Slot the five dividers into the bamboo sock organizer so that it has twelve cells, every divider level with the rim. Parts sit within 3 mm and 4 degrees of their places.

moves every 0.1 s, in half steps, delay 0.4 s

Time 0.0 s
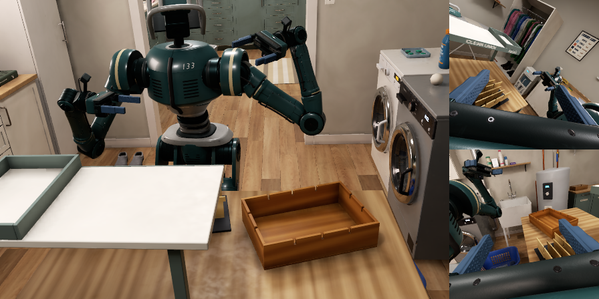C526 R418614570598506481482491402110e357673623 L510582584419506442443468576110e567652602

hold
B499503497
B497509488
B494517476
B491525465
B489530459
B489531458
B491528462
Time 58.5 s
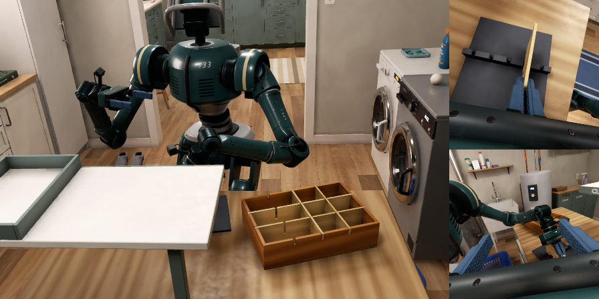C526 R424614578593507463463491407110e375672642 L445678533439579496492500600004e544661563

L527406484500484500500
L545440473500472500500
L556476465500464500500
L562496463500460500500
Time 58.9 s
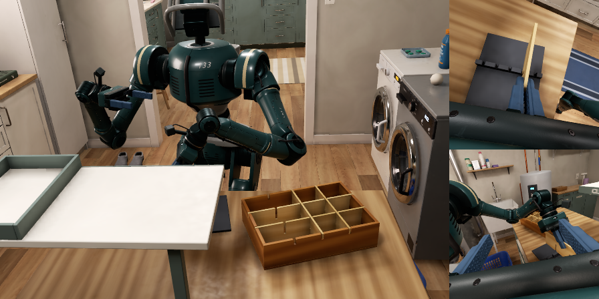C526 R424614578593506463463491407110e375673642 L446659532439579495491500600004e541656557

L564502462502460500500
L564504462500460500500
L564506462500460500500
L564504464500460500500
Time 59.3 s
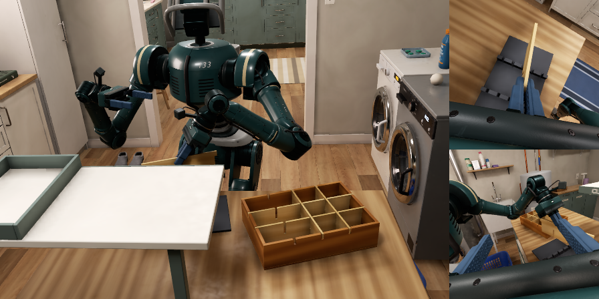C526 R424614578593506463463491407110e375672642 L456648527441579482470500595004e545649555

L564504464500460500500
L564504462500462498500e529496516
L566504462500460498500
L566504464500460500500
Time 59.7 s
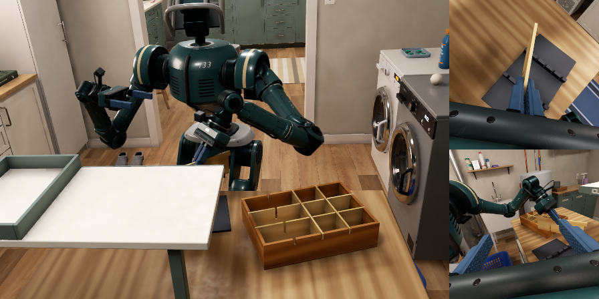C526 R424614578593506463463491407110e375672642 L470649519449579466443499583004e555648559

L566504466500460500500
L568504464500460500500
L568504464500460498500
L566502464500460498500
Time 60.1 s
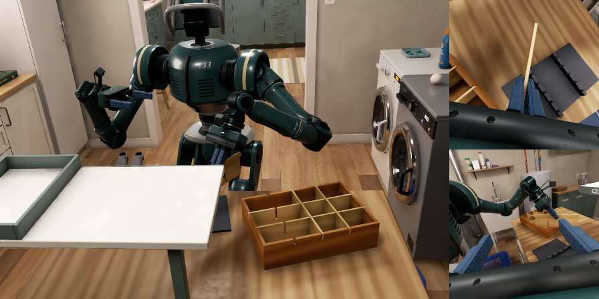C526 R424614578593506463463491407110e375673642 L484650511461579453422500563004e562647563

L566504466500460500500
L568504466500460500500
L570504466500460500500
L568502466500460500500
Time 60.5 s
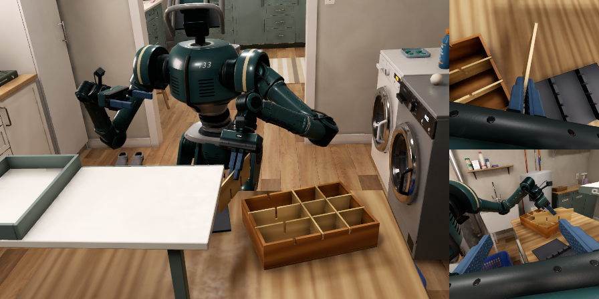C526 R424614578593506463463491407110e375673642 L498650504477579444407500538004e568645566

L568504468500460498500
L566506468500460498500
L563514472500462500500
L545528479498474500500
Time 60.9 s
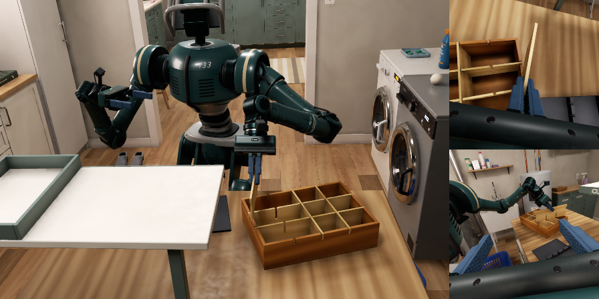C526 R424614578593506463463491407110e375673642 L512651497494579439400500510004e571643568

L527538488498484500500
L512526495
L502510498500498500500
hold
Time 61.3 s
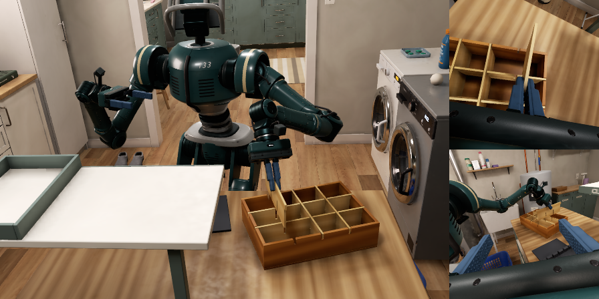C526 R424614578593506463463491407110e375673642 L526654491511579440402500482004e572642568

hold
hold
hold
L500500504506500500500
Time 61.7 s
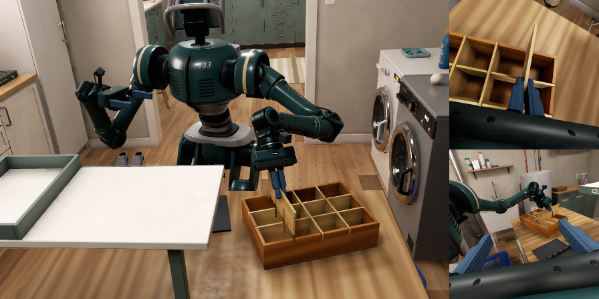C526 R424614578593507463463491407110e375673642 L528658490514579440403500477004e573643570

L500504506510500501500
L500512504
L500520500504498500500e494512502
L500524500e496514504
L500522500500500500500e500510506
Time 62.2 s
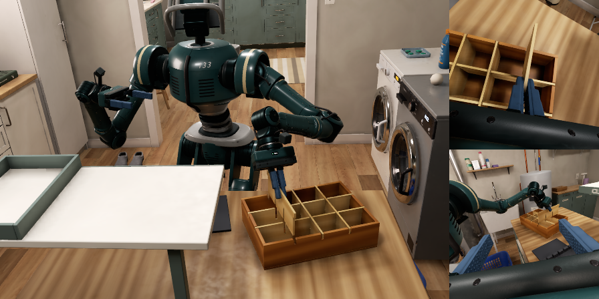C526 R424614578593507463463491407110e375673642 L528658491514581442403501477004e572643569

L502518500
L502512498
L500512498
L500514498
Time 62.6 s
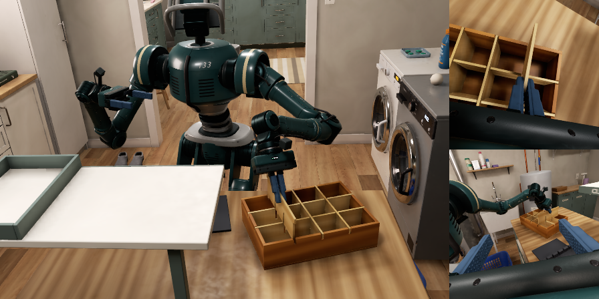C526 R424614578593507463463491407110e375672642 L528663491514582445403501477004e571645569

L500512500498500500500
L498510504496500498500
L498508504494500498500
L498508504494500498500
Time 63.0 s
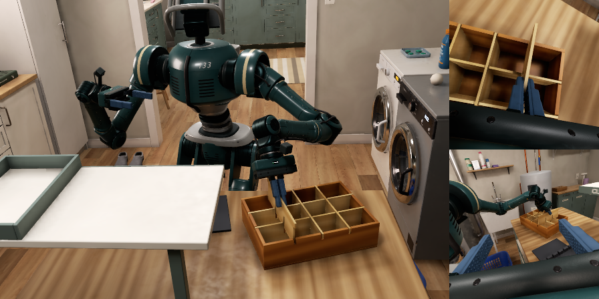C526 R424614578593506463463491407110e374673642 L528666491514582444403501477004e572646570

hold
L500500502498500500500
hold
hold
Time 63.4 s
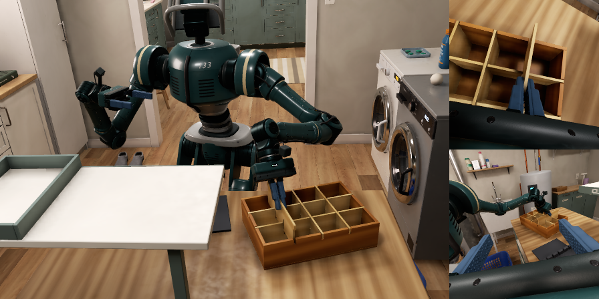C526 R424614578593506463463491407110e374673642 L528668491515580442403501477004e572647572

L500508500
L500516500
L500520500
L500520500
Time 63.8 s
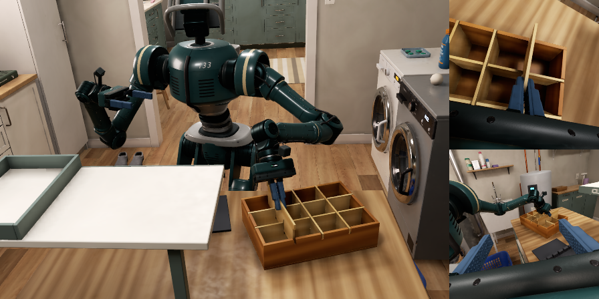C526 R424614578593507463463491407110e374673642 L528668491515579441403501477004e573647573

L500522502
L500524502
L500524500
L500524500
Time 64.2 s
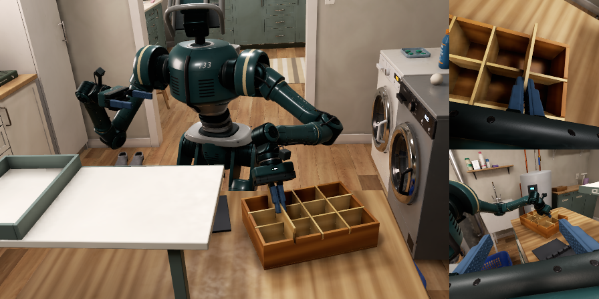C526 R424614578593507463463491407110e374673642 L528671491515579441403501477004e573647573

L500520500
L500518500
hold
L500504502
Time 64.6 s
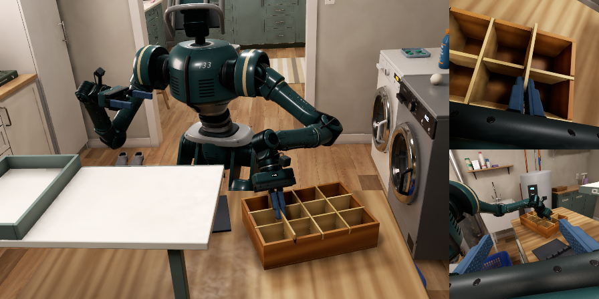C526 R424614578593507463463491407110e374673642 L528676491515579441403501477004e573649575

hold
hold
L500502500500500500518
hold
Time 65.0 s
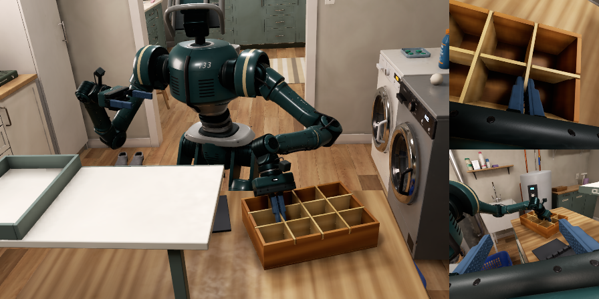C526 R424614578593507463463491407110e374673642 L528679491515579440403501477004e573650576

L500500500
hold
L500494500
L500478500
L500454500
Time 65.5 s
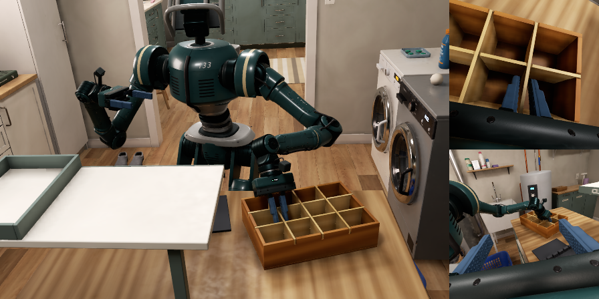C526 R424614578593506463463491407110e374673642 L528680491515579441403501477021e573650576

L500430500
L500416504500500500538
L499414520
L498418540e518460493
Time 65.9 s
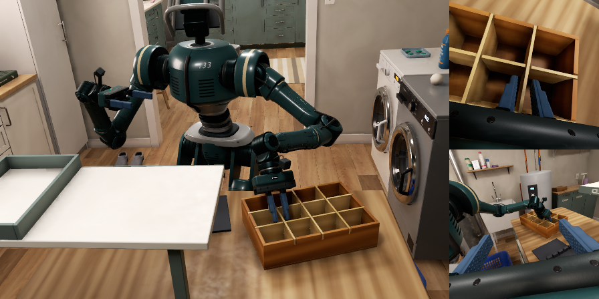C526 R424614578593507463463491407110e374673642 L528677492515579441403501477022e573649575

L497430560e530448502
L498440574e539438512
L498448578e535436514
L498454572e531436514
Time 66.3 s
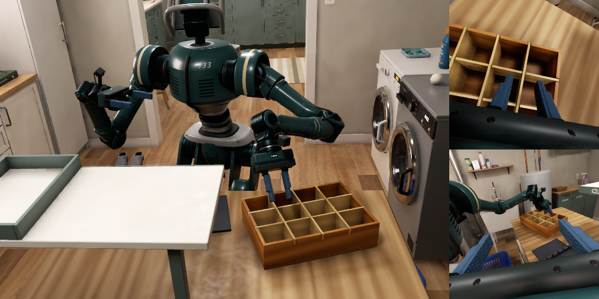C526 R424614578593506463463491407110e374673642 L528659494515579440403500477041e574644572

L497466558e525442513
L498474540e517458509
L499488522
hold
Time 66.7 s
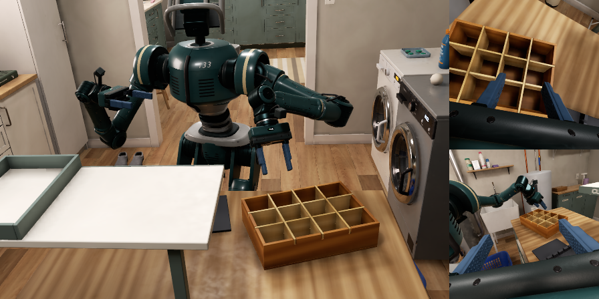C526 R424614578593506463464491407110e375672642 L527647509515579440403500477060e581632574

L500500500
hold
hold
hold
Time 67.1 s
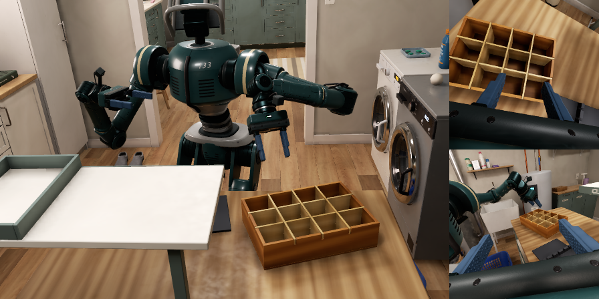C526 R424614578593506463464491407110e374673642 L527642516515579440403500477060e585623576

hold
hold
hold
hold
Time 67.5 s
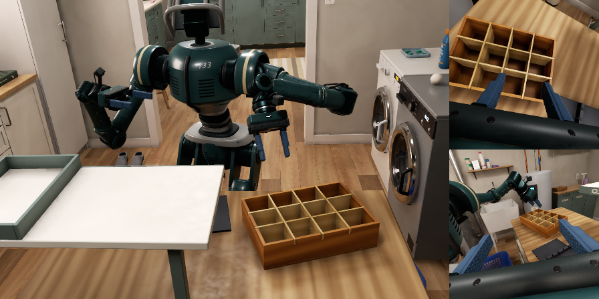C526 R424614578593506463463491407110e374673642 L527642516515579440403500477060e585623576

hold
hold
hold
hold
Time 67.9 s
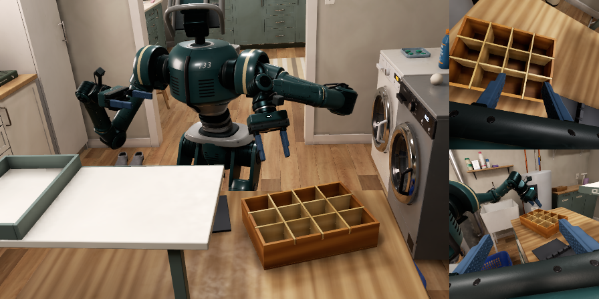C526 R424614578593507463463491407110e374673642 L527642516515579440403500477060e585623576

hold
hold
hold
hold
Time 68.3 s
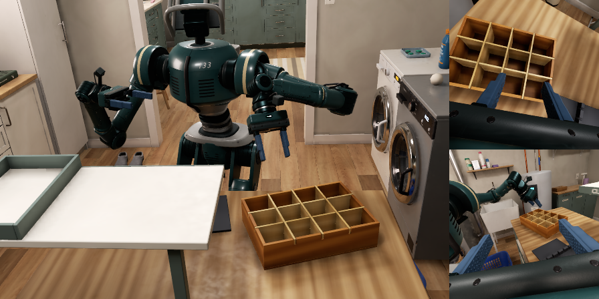C526 R424614578593507463463491407110e374673642 L527642516515579440403500477060e585623576

done
